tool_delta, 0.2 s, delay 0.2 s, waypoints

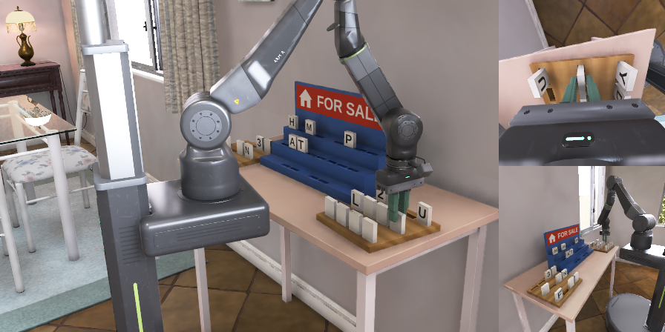R 337 552 1180, 0 100 0, -89 0 -45, 18. Base. Camera 1391, -2 33 94, 100 5 0

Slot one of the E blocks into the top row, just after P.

R500500496500500500482 B500499500
